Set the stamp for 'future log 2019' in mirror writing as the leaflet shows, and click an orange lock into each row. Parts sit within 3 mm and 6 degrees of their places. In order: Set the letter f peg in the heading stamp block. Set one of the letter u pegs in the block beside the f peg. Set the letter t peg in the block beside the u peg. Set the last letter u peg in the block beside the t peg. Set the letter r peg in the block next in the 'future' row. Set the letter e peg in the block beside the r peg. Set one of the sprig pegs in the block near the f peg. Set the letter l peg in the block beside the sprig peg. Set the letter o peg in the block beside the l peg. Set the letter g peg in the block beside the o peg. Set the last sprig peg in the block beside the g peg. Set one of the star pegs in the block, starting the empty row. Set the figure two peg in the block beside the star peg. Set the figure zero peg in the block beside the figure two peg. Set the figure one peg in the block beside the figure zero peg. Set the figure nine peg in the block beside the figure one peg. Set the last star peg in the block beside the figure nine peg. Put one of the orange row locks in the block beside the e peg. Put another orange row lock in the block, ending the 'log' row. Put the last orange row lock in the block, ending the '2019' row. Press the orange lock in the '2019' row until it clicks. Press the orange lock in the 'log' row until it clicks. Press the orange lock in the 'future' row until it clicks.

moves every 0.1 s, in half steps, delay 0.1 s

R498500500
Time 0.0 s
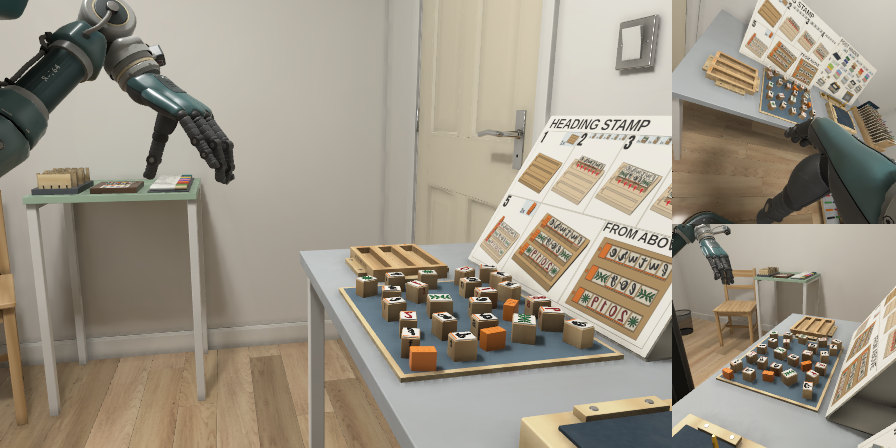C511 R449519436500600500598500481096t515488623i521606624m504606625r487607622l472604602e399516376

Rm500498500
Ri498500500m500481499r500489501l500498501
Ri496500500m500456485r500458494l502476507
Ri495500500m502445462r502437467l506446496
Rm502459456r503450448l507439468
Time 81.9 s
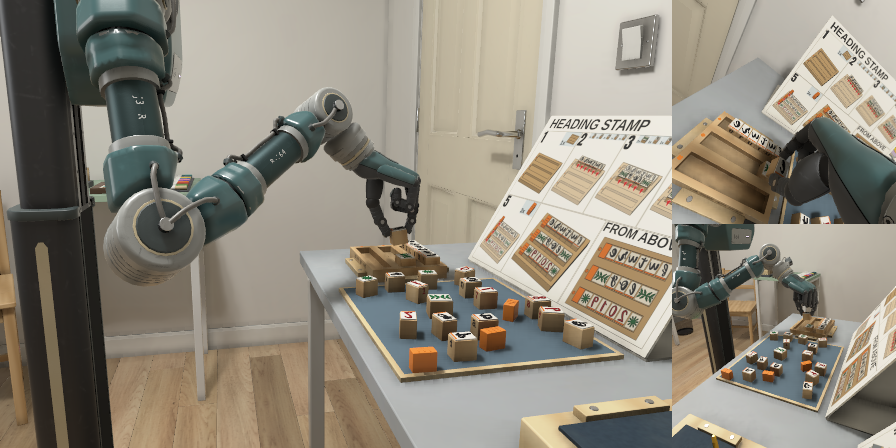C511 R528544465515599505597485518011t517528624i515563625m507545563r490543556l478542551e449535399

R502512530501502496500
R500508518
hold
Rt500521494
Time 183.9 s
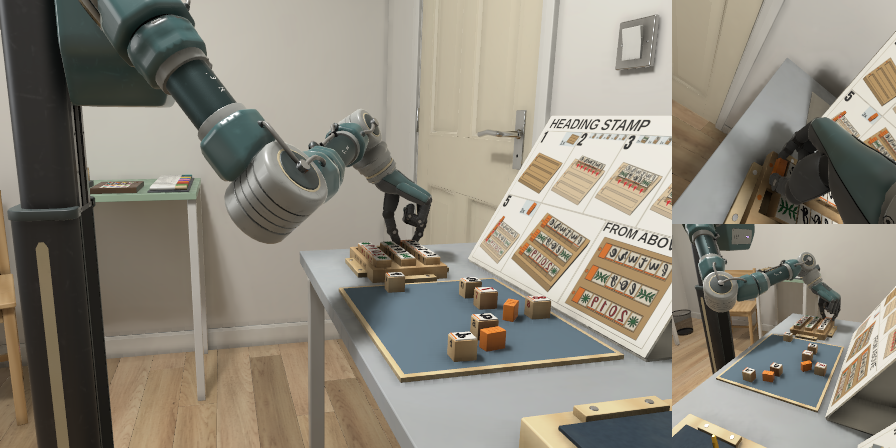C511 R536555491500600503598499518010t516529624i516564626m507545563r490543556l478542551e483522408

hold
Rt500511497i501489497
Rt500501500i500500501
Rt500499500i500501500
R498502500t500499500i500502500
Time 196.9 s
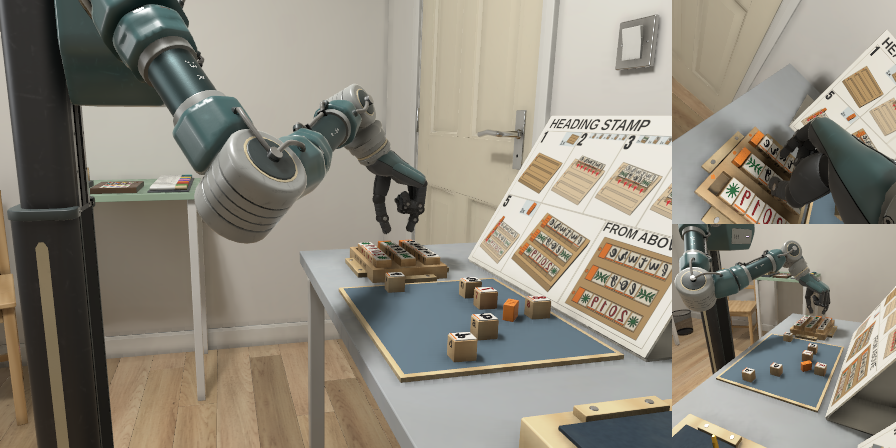C511 R532545472501600501592499540017t515525624i515570626m506543573r490540565l479539559e476515387

R540500403500472502500r500500501
R540500403500472502500
R540500401500472500500m500500501
R540498401500472500500
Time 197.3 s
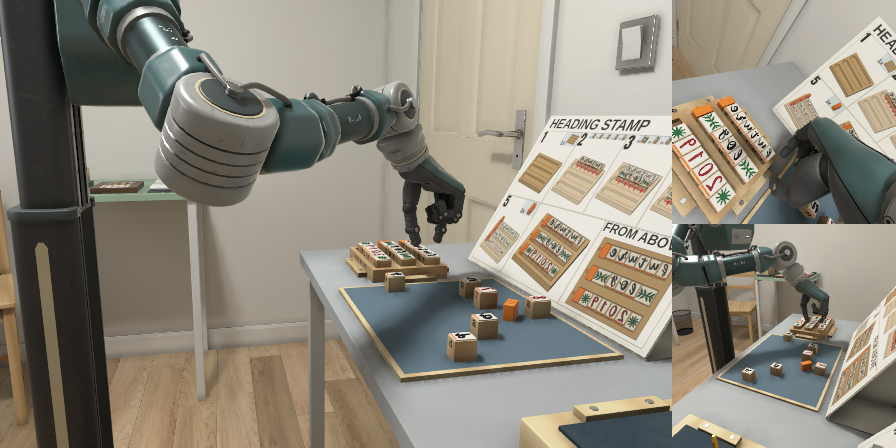C511 R542545448500600501580499561017t515525624i515570626m506543574r490540566l479539560e471501370

R540498403500472500500
R542498402500474500500
R540498403500474500500
R535502410500474500500
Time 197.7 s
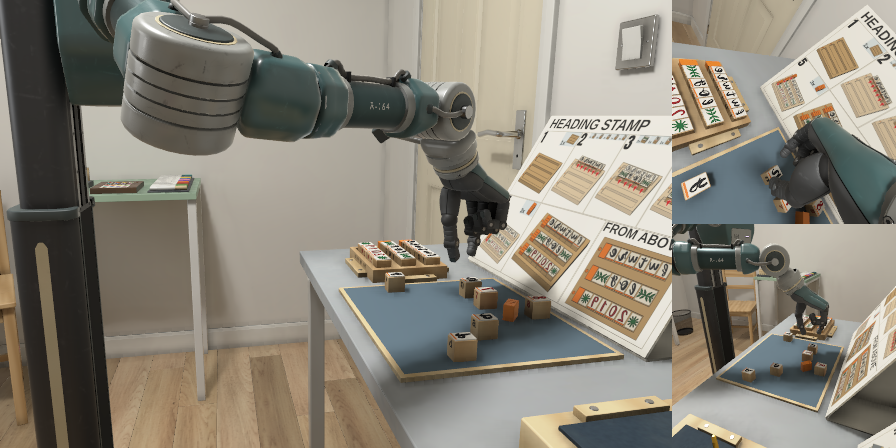C511 R551545429500600501568500573017t515525624i515570626m506543574r490540566l479539560e469490362

R531508419500474500500
R526512434500478500500
R521514449500484500500
R512512467500490500500
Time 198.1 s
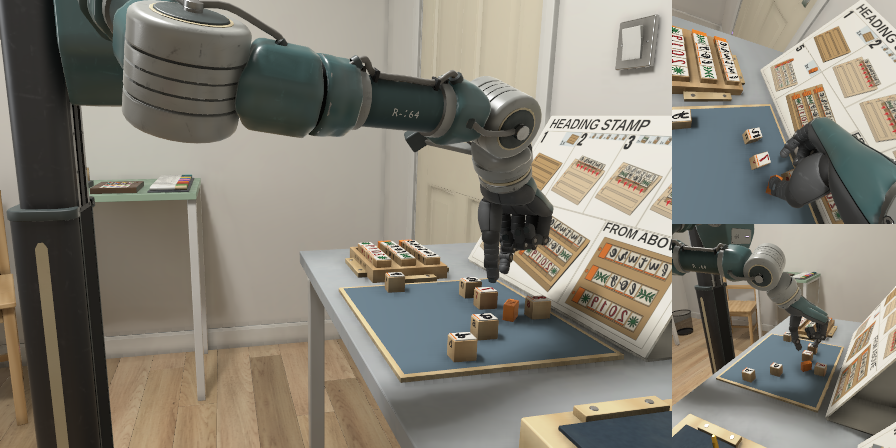C511 R557548412500600501555499583017t515525624i515570626m506543574r490540566l479539560e470490363

R506508480500494500500
hold
R498500500
hold
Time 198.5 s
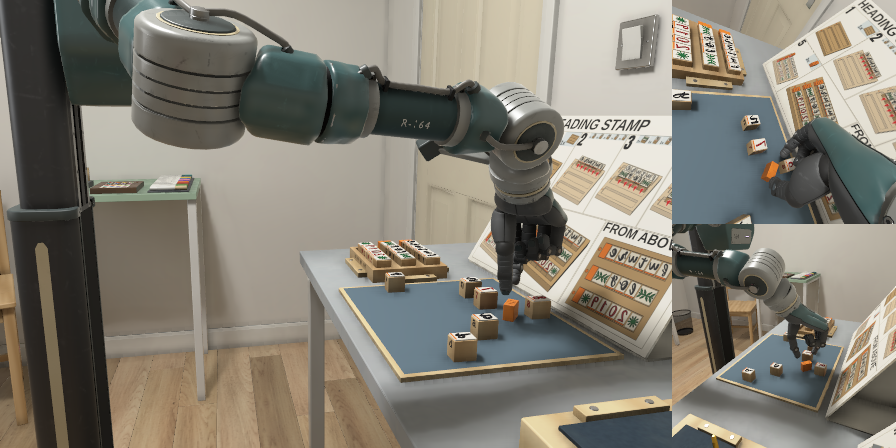C511 R558549411500600501554499584017t515525624i515570626m506543574r490540566l479539560e471491363

hold
R498510500t500498500i500501499
R498520500498500500500
R496524503i500501500
R496524503
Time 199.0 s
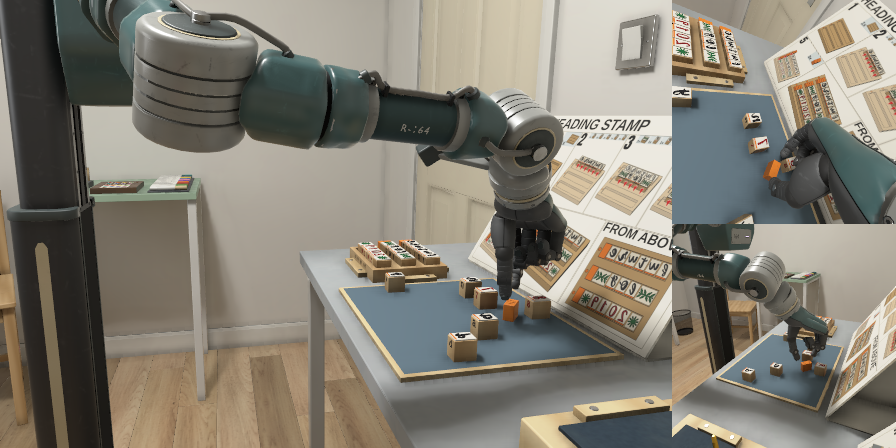C511 R558552411499600500554500584019t515523624i515571625m506543574r490540566l479539560e471492364

R498520502
R498514502
hold
hold
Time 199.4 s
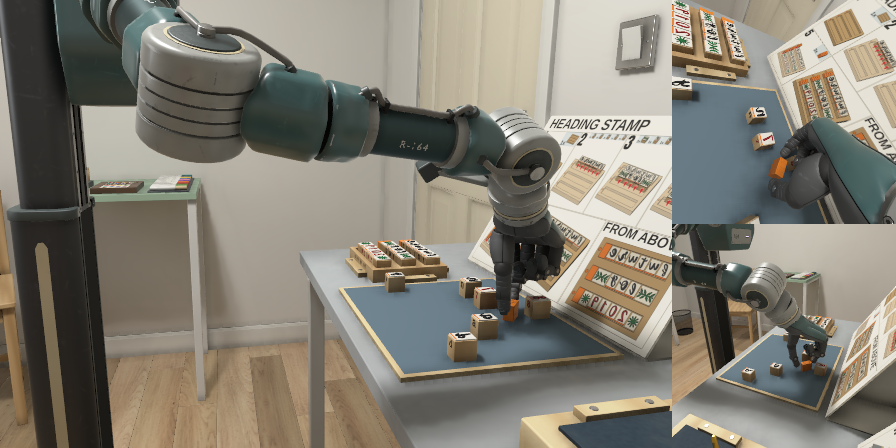C511 R558556411499600500554500584019t515523624i515571625m506543574r490540566l479539560e471494365

R498498500
hold
Rt500502500i500497500
Rt500505500i500495500
Ri500495500
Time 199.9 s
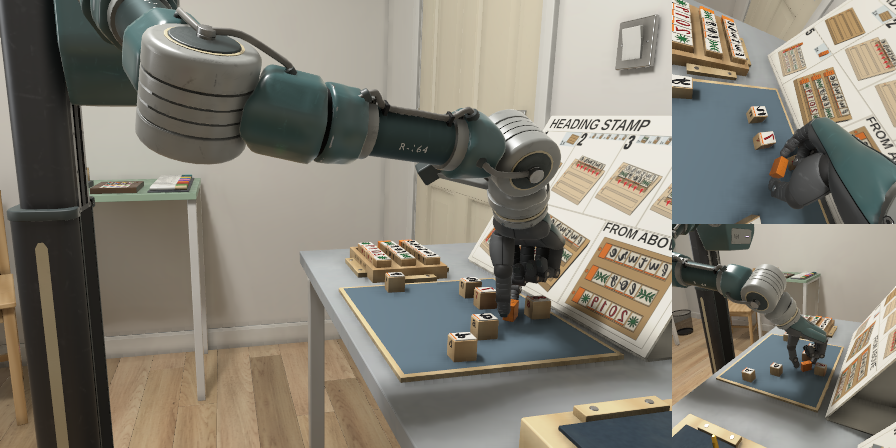C511 R558556411499600500554500584015t515526624i515568626m506543574r490540566l479539560e471494365

Rt500504500i500494500
Rt500503500i500494500
Rt501500500i500498499
Rt501508498i501491497m500500498r500500499l500500499
Rt501517495i502484494m500500497r500500497l501500497
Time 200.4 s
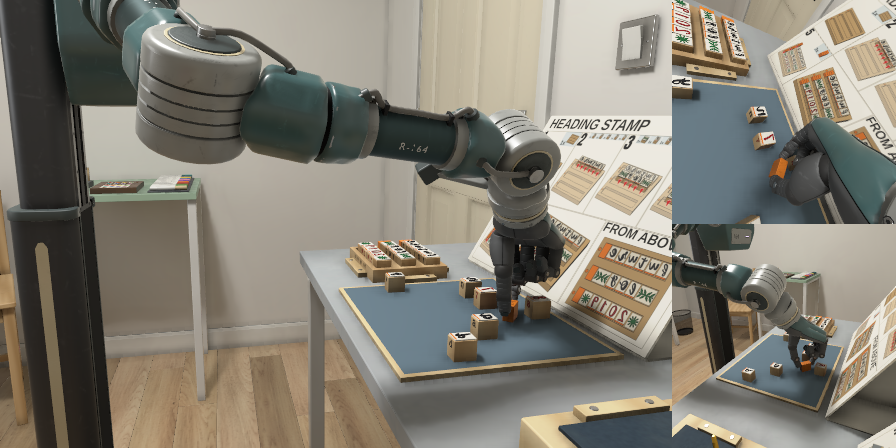C511 R558556411500600500554500584013t515527624i515565626m506543574r490540566l479539560e471494365

Rt502522493i503481493m500500497
R496490503m500500497r500500497l501501497
R496480503i503481493m500500497r500500497l501500497
R498468500m500500497l500500498
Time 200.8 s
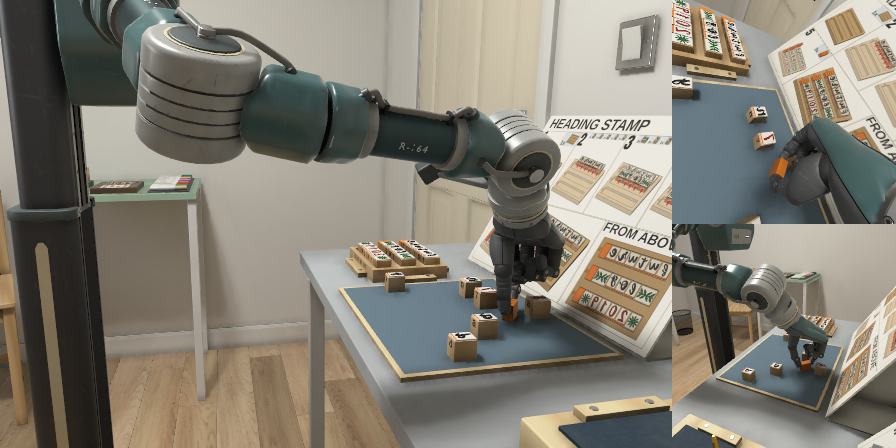C511 R558555411499600500554500584010t515529624i515564625m506544571r490540562l479540556e471493365

R498460502m500500497r500500497l500500498
R496458509500502498500e498478488
R489466516500506498500m500500497r500501497l500501498
R480474532502510500500
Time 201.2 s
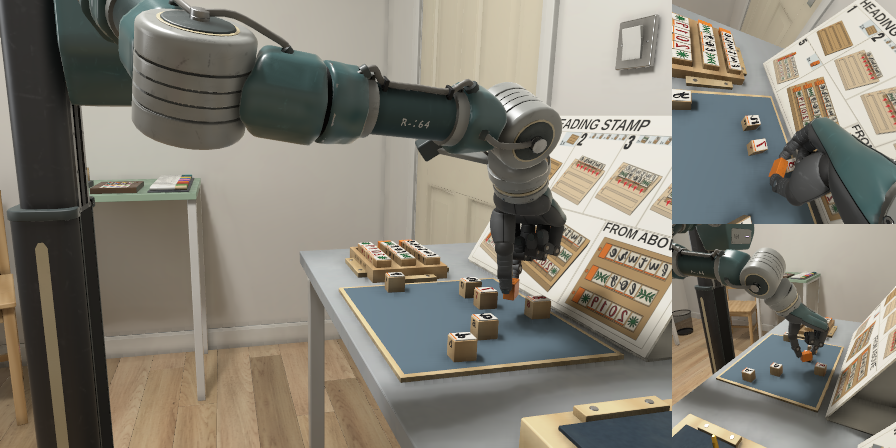C511 R557546412501600500555500583010t515529624i515564625m506544567r490540559l479540554e470489362

R469480549504514499500m500500497r500501498l500501498
R458488569504518497500
R452494581504524497500
R450494587504526497500t501520494m500501499r499501499l500501499
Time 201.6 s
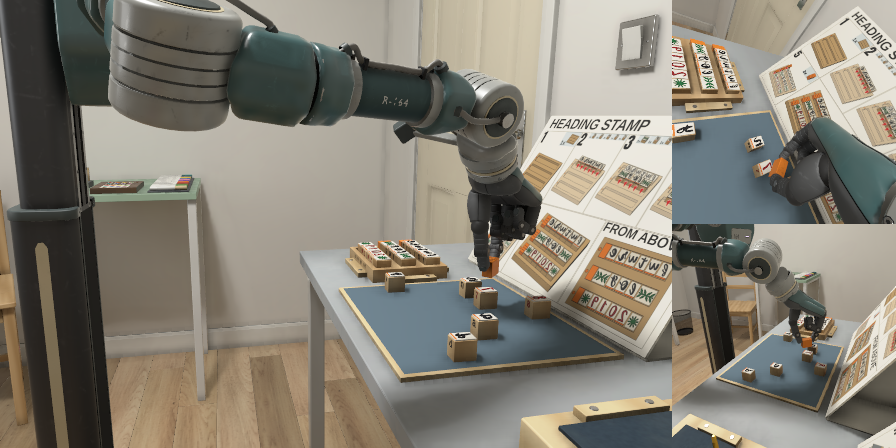C511 R550544426502600503566497575010t515529624i515564625m507544564r490541557l478541552e467487360

R448496590504526497500
R446496590505526495500
R446498590505526495500m500501499r500502499
R448496588503526495500
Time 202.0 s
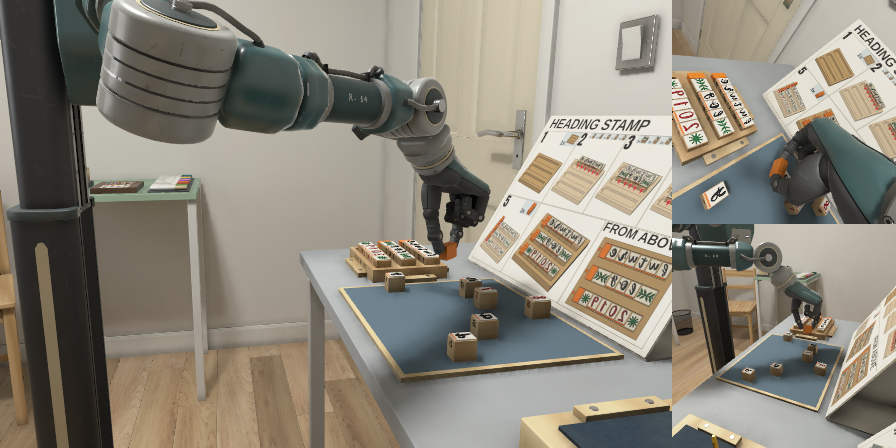C511 R540543442505600505577493563011t515529624i515564625m507545563r490542556l478542551e466493362

R450496589503526495500
R450496589503526495500
R450496587503524495500
R448496588501524494500
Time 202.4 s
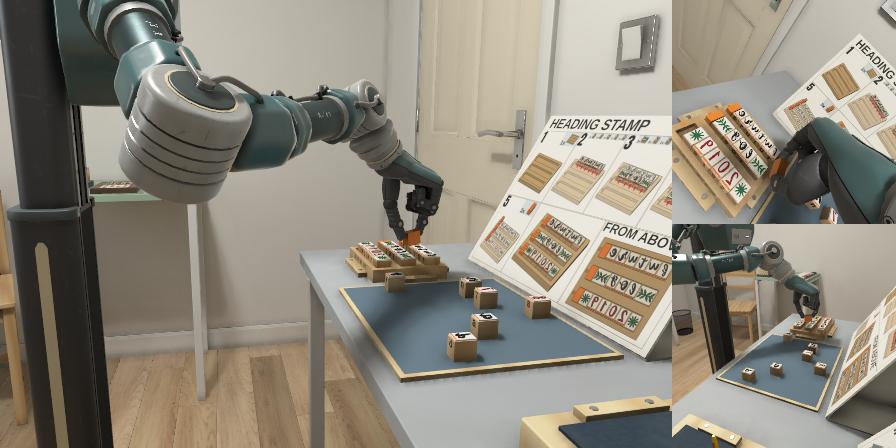C511 R529543461509599506588489547011t515529624i515564625m507545562r490543556l478542551e468509374

R448498588501526494500
R451504583501524496500
R456510576501522496500
R463514562499518496500e496544574
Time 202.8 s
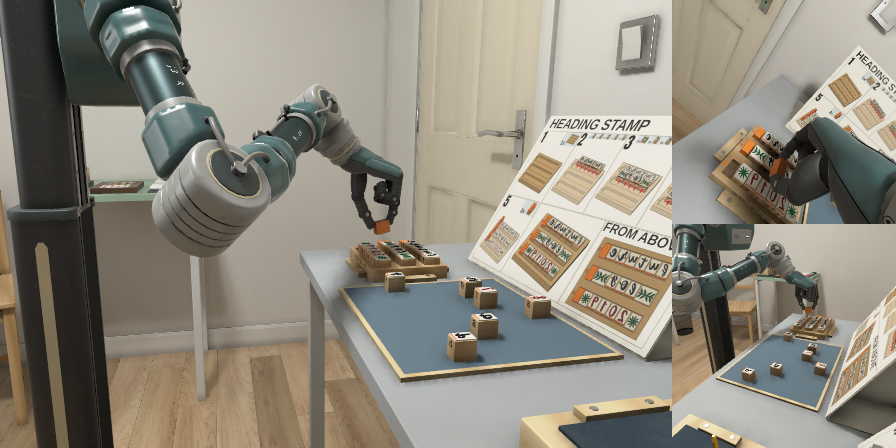C511 R519543479513599506594485530011t515529624i515564625m507545562r490543556l478542551e467525394

R471516548499512496500
R480514532500508498500
R486512521500506498500
hold
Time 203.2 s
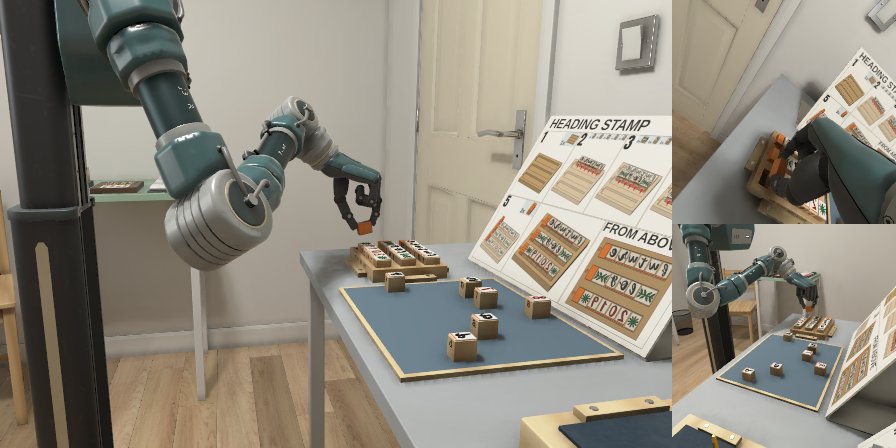C511 R514546488516599505596483521011t515529624i515564625m507545562r490543556l478542551e466530403

hold
hold
hold
hold
R498500502
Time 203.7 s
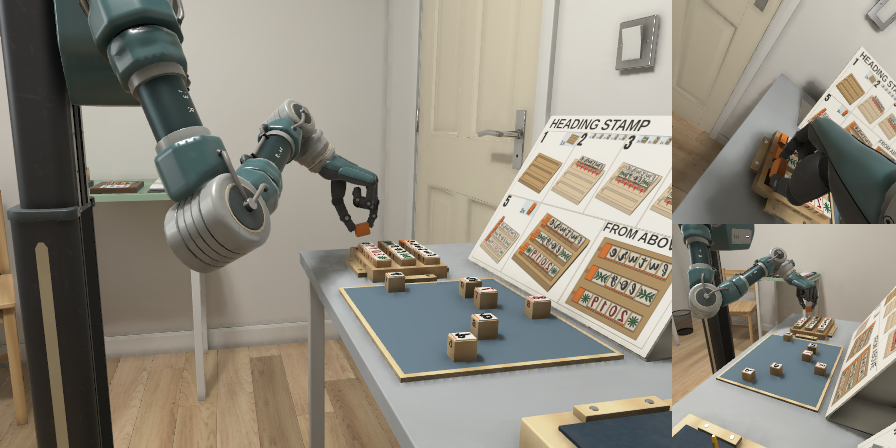C511 R514547488516599505596483521011t515529624i515564625m507545562r490543556l478542551e466531404

hold
R498500500
R498500500
hold
R498502502
R498510502502500502500
R498518502502502502500
R500518498
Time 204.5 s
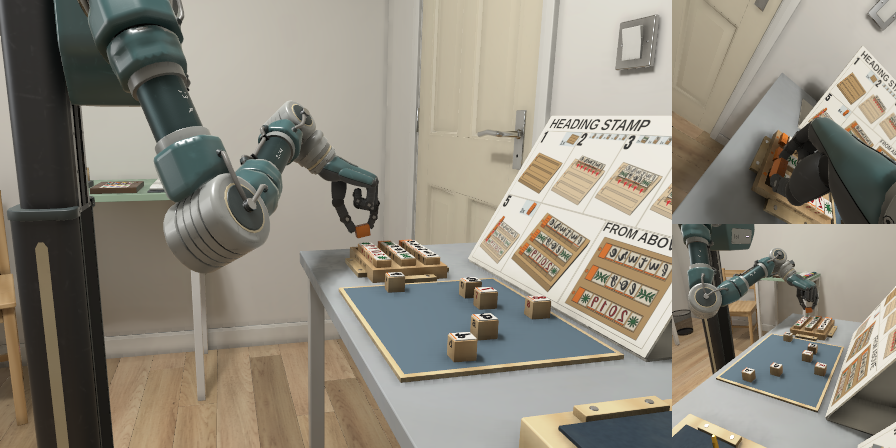C511 R514549489516599506597484520011t515529624i515564625m507545562r490543556l478542551e465531403

R499512494t502521493i503481494
R500508492
R501508494
R499508496
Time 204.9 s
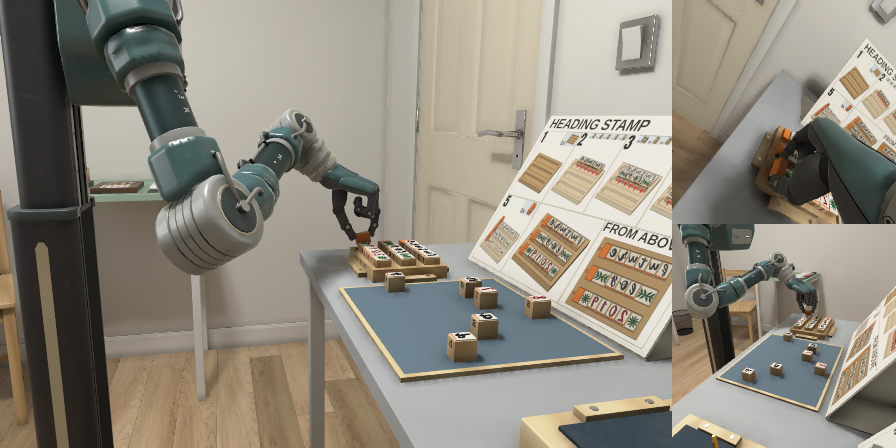C511 R514551487516599506597483520011t515529624i515564625m507545562r490543556l478542551e463531401

R496508499
R494506501
R494504501500500502500
R498506502498500511500
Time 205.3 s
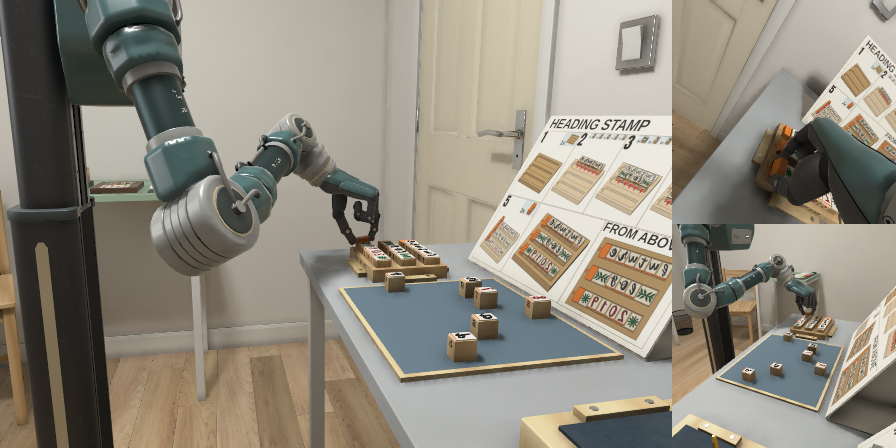C511 R514553487515599506597484520010t515530624i515565625m507545562r490543556l478542551e463531401

R503508504496500519500
R505508505494498524500
R505506505496498521500e525494513
R502504502
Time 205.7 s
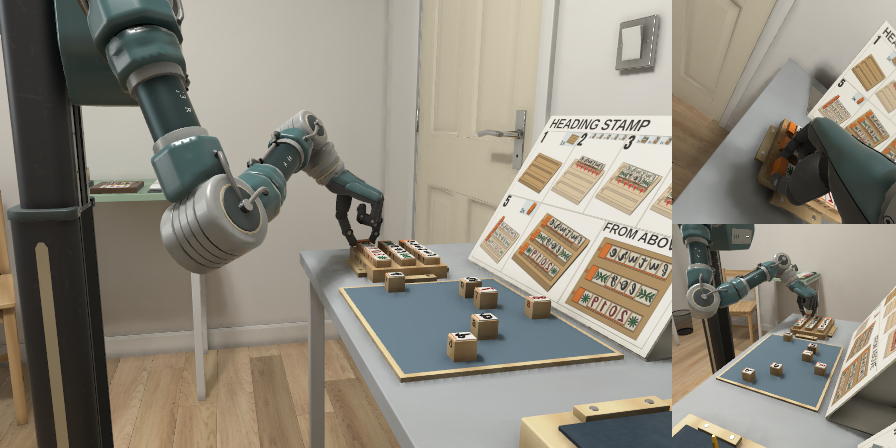C511 R515554487502600503598498521010t515530624i515565625m507545562r490543556l478542551e467530404

R500502502498500502500
hold
hold
R496502501t501510497i502489497
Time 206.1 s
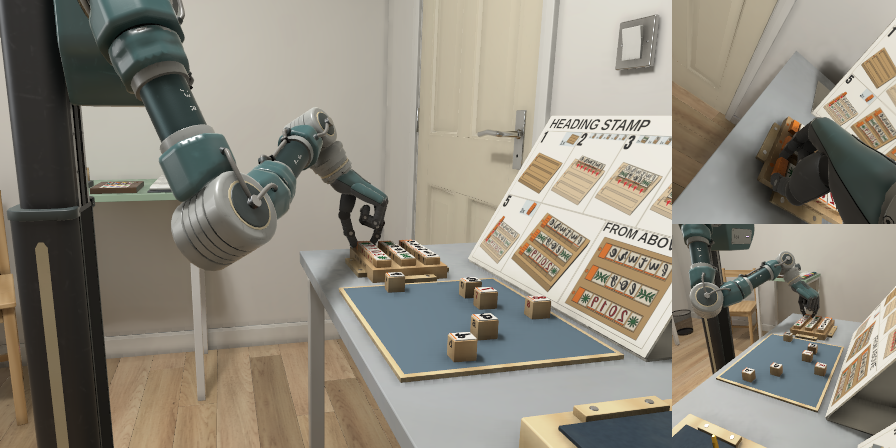C511 R515555487499600502598501521010t515530624i515565625m507545562r490543556l478542551e468530404

Rt500501500i500500501
R496502501t500499500i500501500
R496502501t500499500i500502500
Rt500498500
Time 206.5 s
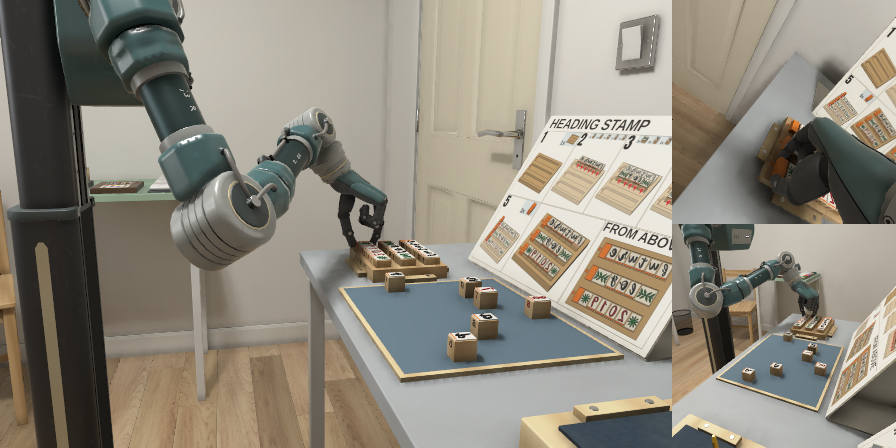C511 R515555487499600502598500521013t515528624i515567626m507545562r490543556l478542551e467530404

Rt500498500i500503500
R496498501t500498500
R498494500i500503500
R498490500i500502500m500500501
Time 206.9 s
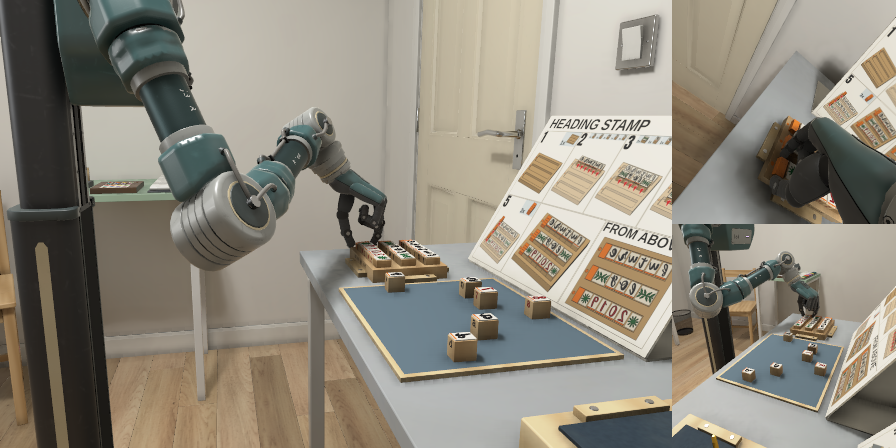C511 R514554487499600502598501521017t514526624i515570626m507545562r490543556l478542551e467530404

R498484502t500499500i500500499m500499505r500499502l500499501
R498476502i500499500m500499506r500498506l501498505
R494472499500500502500m500500506r500498504l500498504
R481480496498500511500m500501504r500498506l501499506
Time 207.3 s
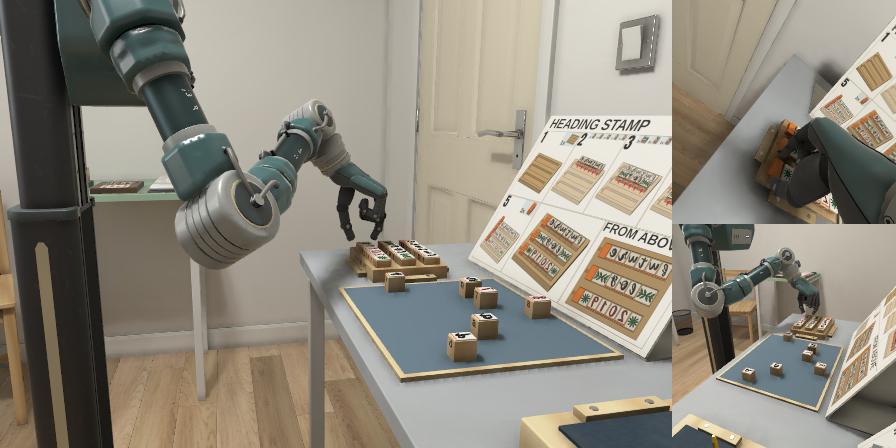C511 R514549487497600502598502521017t514525624i515570626m507545569r490541560l478540555e469530405

R472492493496500519500m500500502r500499505
R479498496t501499501m500500502l501499504
R492500500497500505500m500500502r500500502l500500502
Rr500500501l500500501
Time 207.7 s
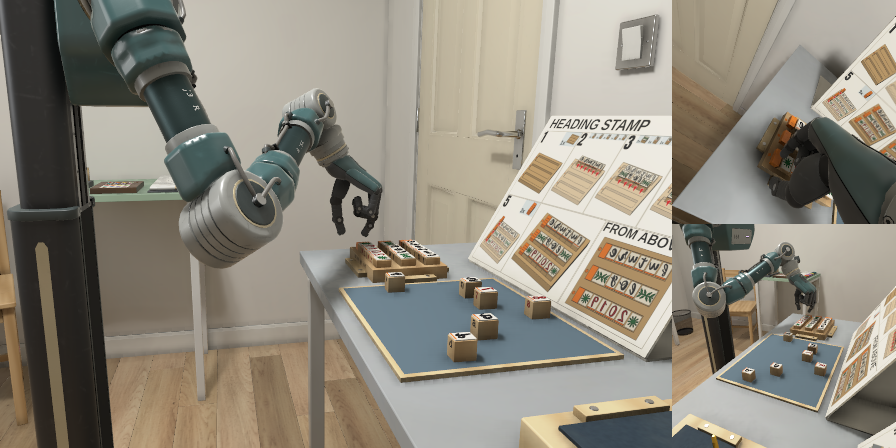C511 R510549486490599500597510520018t515524625i515569626m507545571r490540565l479539559e469530406

Rm500500502r500500501
hold
R498506500
R498512500m499499501
R496516501
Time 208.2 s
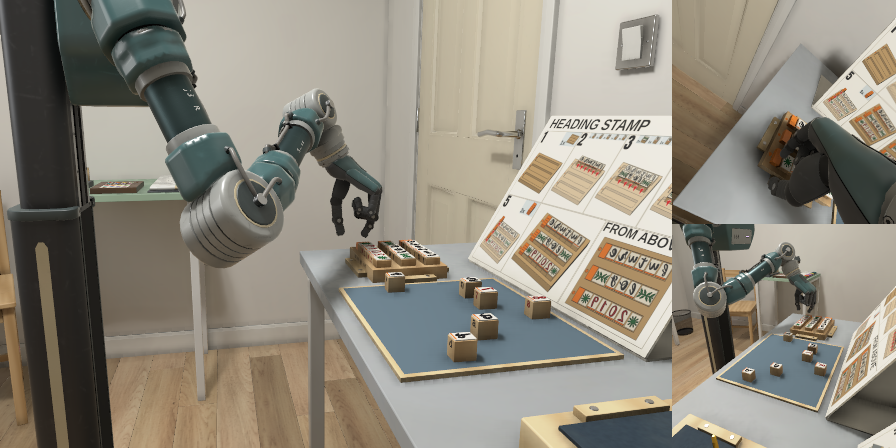C511 R510550485489599500597510520018t515524625i515569626m506544573r490540566l479539560e469530406

R494518501m500499501
R494518499
R493522497i500501500
R493520497
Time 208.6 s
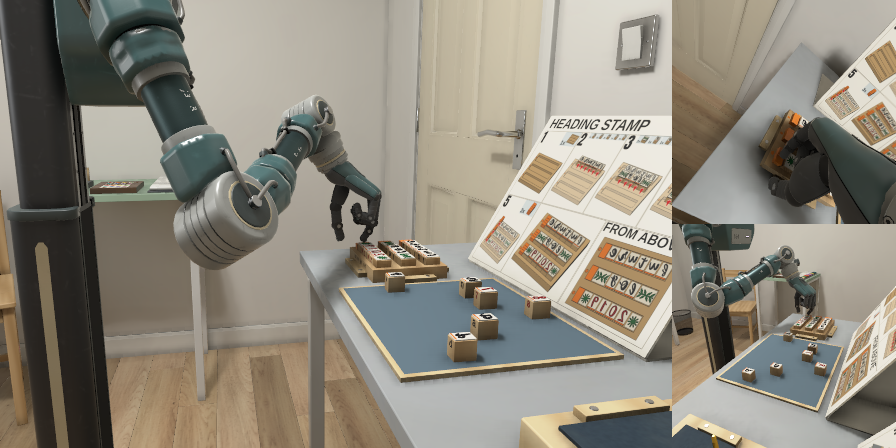C511 R510552486491600501598508520016t515524625i515568625m507543574r490540566l479539560e467530405

Ri500502501
R494510501i500503501
R496500501
R505490503i499503501
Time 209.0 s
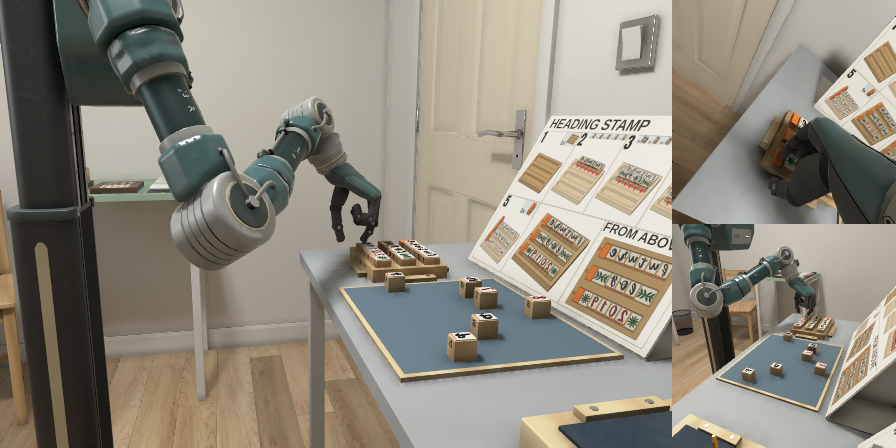C511 R510552485491600500598509520017t515524625i515568625m507543574r490540566l479539560e468530405

R516484507
R534486510e527488511
R545496510i500499500e529486511
R540502508
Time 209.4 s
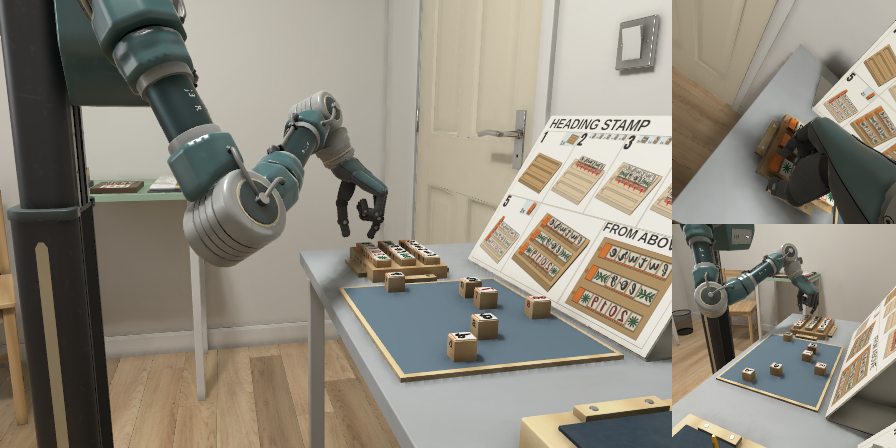C511 R517550487489599500597510520018t515524625i515571626m507543574r490540566l479539560e473529408

R524506508
R507512505i500499500
R498516500
R494518499
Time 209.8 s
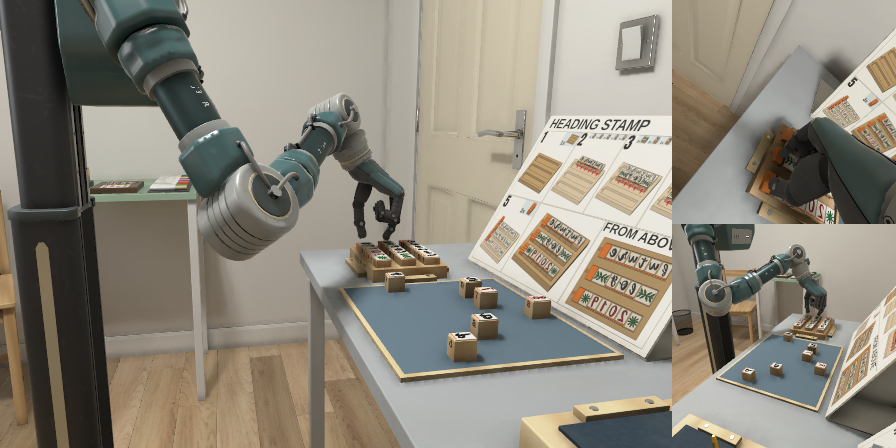C511 R520551488490599500597510520017t515524625i515569626m507543574r490540566l479539560e473528409

R491522498
R491522498i500501500
hold
R494510499
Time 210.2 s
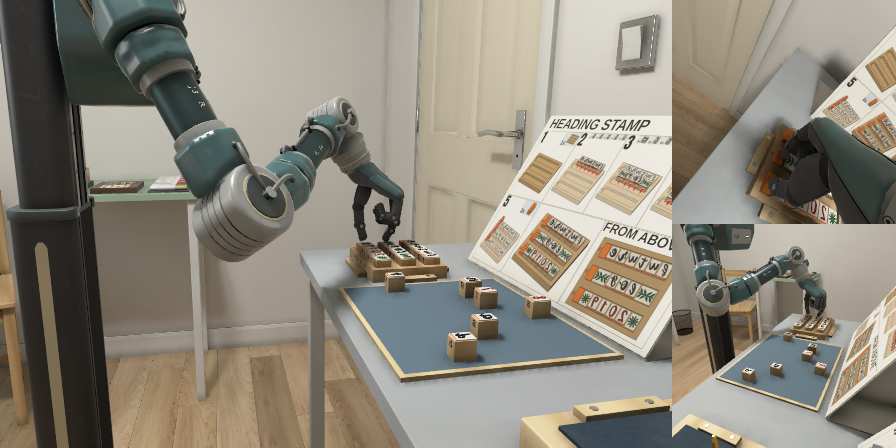C511 R521552488492600501598508520017t515524625i515568625m507543574r490540566l479539560e473528408

R496500501i500502501
R505492503
R515484505
R532486508
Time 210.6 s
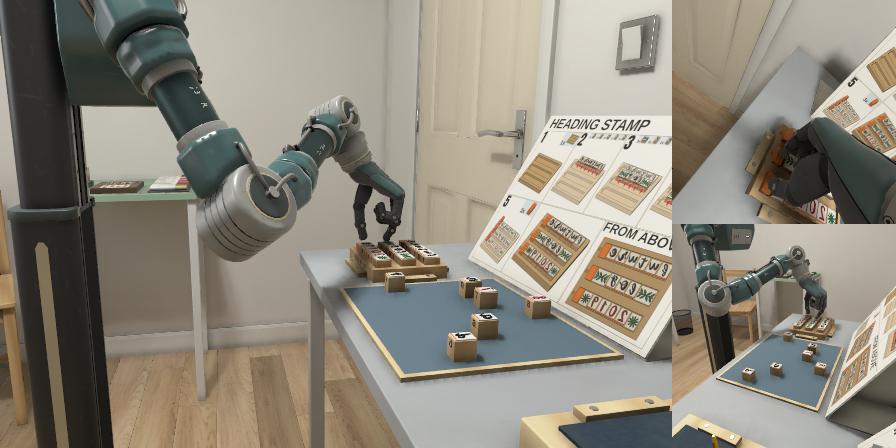C511 R522551488490599500597510520017t515524625i515570626m507543574r490540566l479539560e475528410

R545494512
R539502511i500499500
R524506506
R507512503
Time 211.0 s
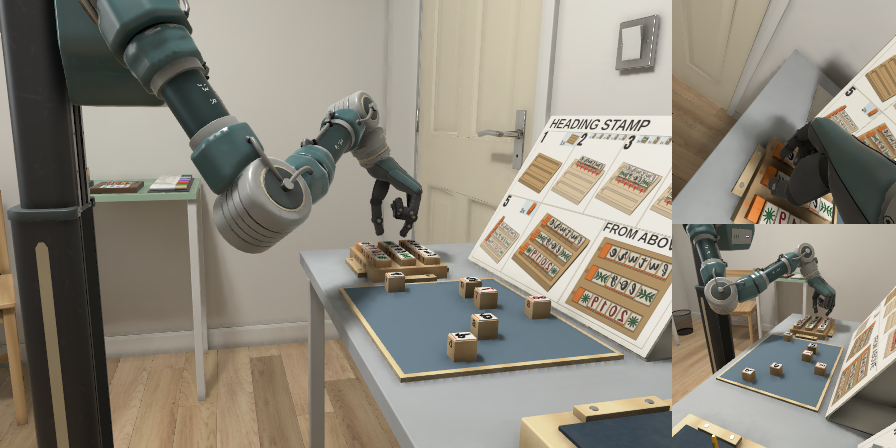C511 R530550490489599500597511520017t515524625i515569626m507543574r490540566l479539560e478526413

R498516500
R494518501
R492522500
R491522498i500502500
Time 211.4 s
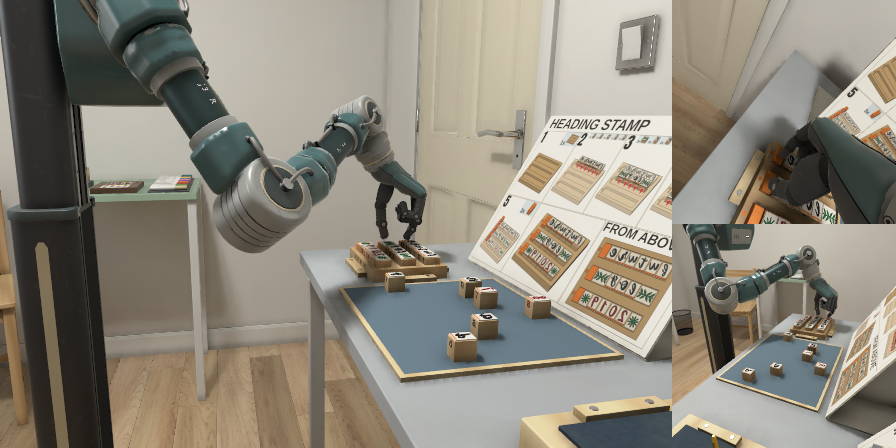C511 R531552490491600501597509520016t515524625i515568625m507543574r490540566l479539560e477527412

hold
R494510499i499502501
R496500501
R496490501i499502501
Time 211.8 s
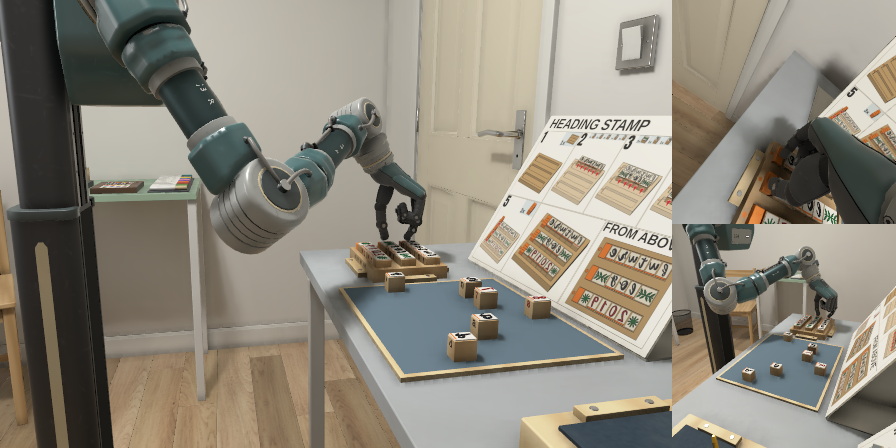C511 R531552490491600500597509521017t515524625i515568625m507543574r490540566l479539560e478527412

R496482501
R496482503494500499500
R495490505485500495500i500499500e521488514
R493496507469498486500
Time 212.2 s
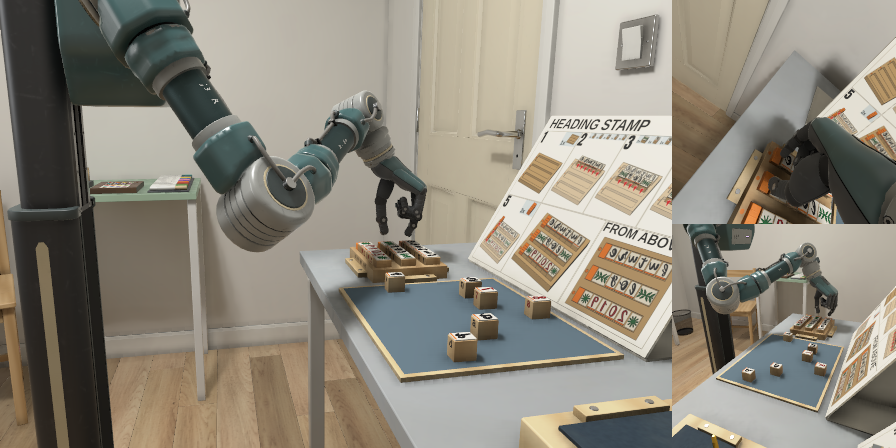C511 R530549490491599495598510520018t515524625i515570626m507543574r490540566l479539560e480525414

R494498509455498480500
R492496512453498481500
R494496509458498482500
R495498505469498486500
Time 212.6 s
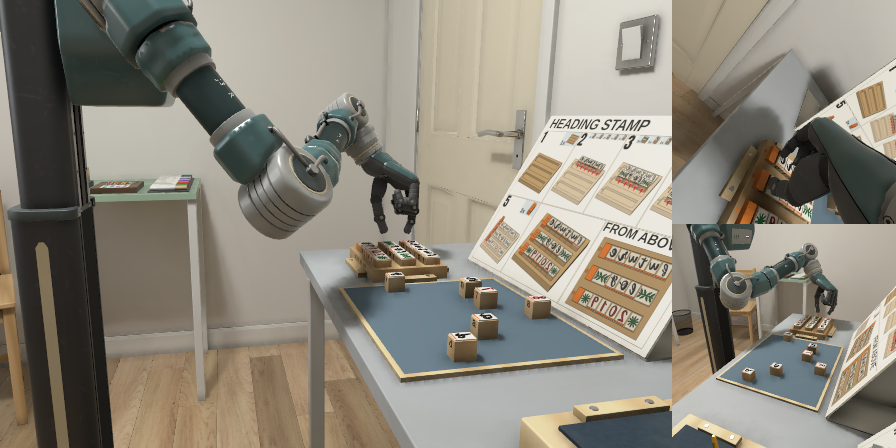C511 R530548490503594467598503519017t515524625i515569626m507543574r490540566l479539560e486523424

R496498503482498491500
R496500501491500496500
hold
R498498502500500500500
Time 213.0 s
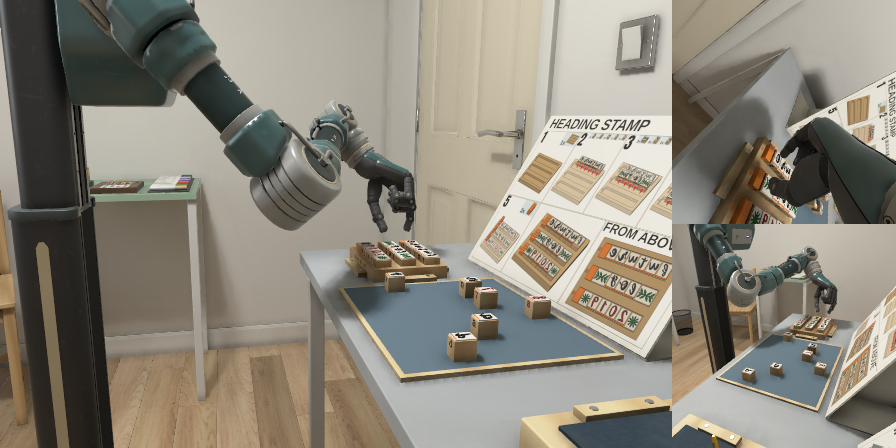C511 R530548490509589456598500520017t515524625i515569626m507543574r490540566l479539560e487522426

hold
Re507494497
Re529472490
R498500500e550448484
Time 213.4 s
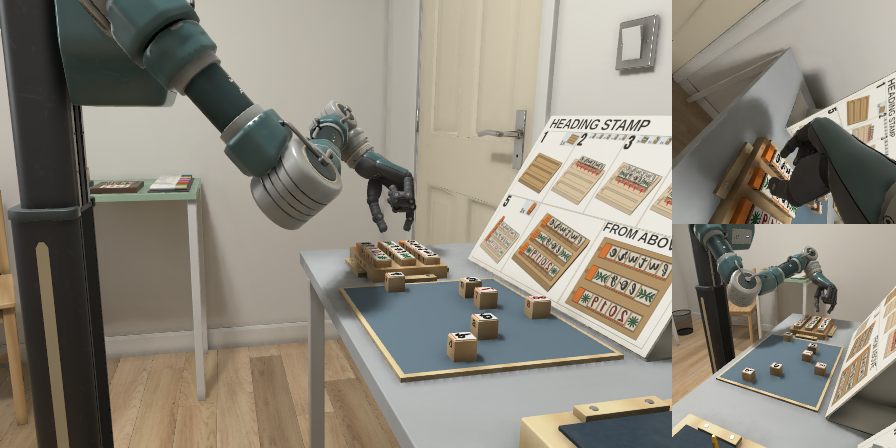C511 R530548490509589456598500520017t515524625i515569626m507543574r490540566l479539560e490519425

Re558436485
Re555432489
R498500500e552428496
Re549424499
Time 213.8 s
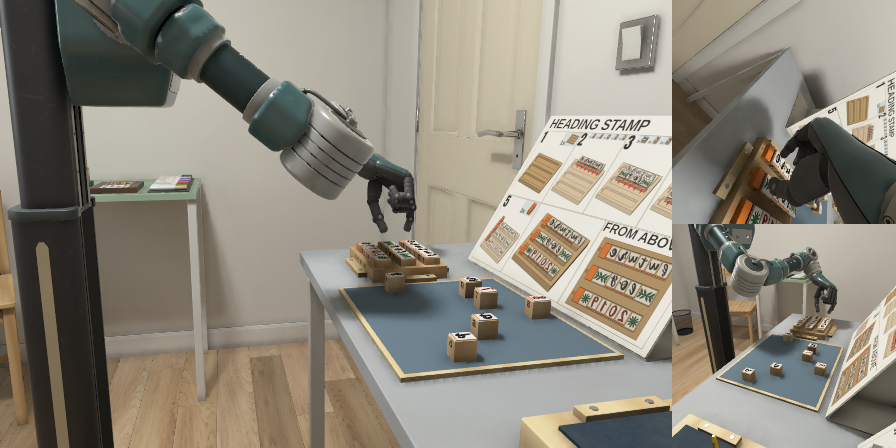C511 R530548490509589456598500520017t515524625i515569626m507543574r490540566l479539560e502505423

Re546420505
R498498502e541418510
Re536418517
Re533416522
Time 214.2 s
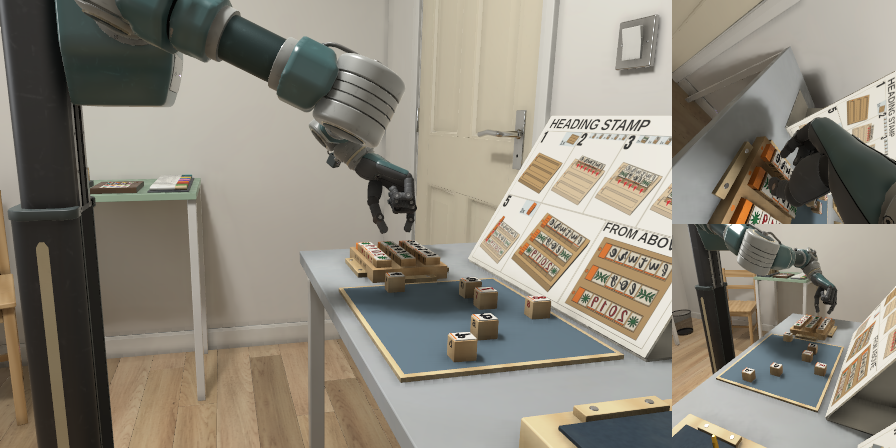C511 R530548490509589456598500520017t515524625i515569626m507543574r490540566l479539560e511488426

R500498500e528414527
Re521416533
Re515412538
Re510410549
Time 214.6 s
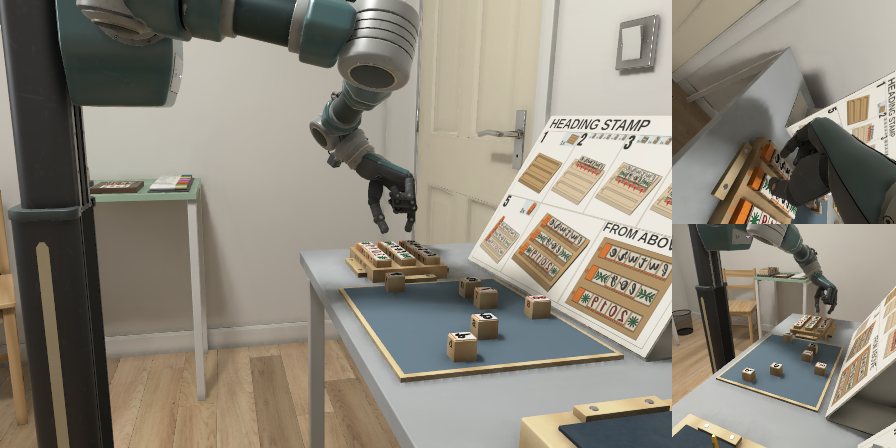C511 R530548490509589456598500520017t515524625i515569626m507543574r490540566l479539560e515469432

R498494500e503418548
R494482501
R488466500
R475456499e499468496
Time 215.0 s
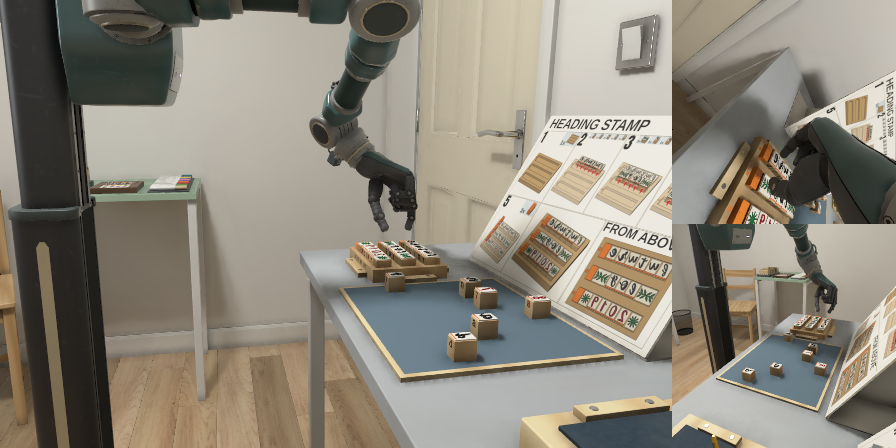C511 R529546490509589456598500520017t515524625i515569626m507543574r490540566l479539560e516457438

R465446499e498456500
R453436499
R445430499
R442436497
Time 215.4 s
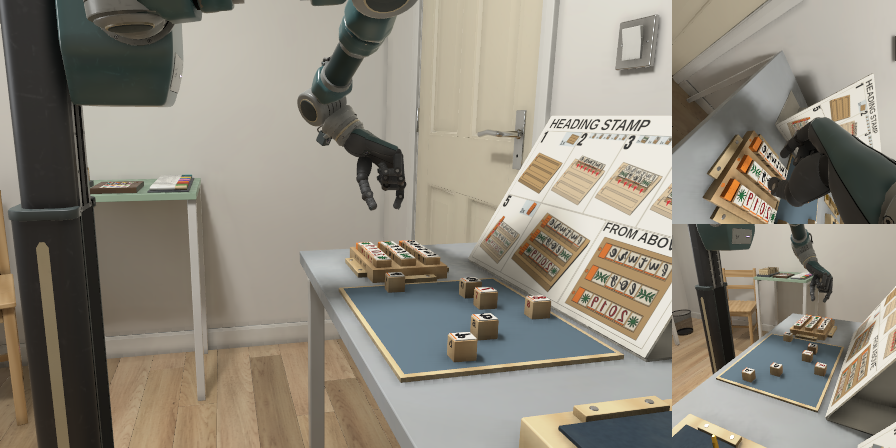C511 R519532489509590456598500521017t515524625i515569626m507543574r490540566l479539560e515447437

R449446498
R457462498
R465474501
R476486501
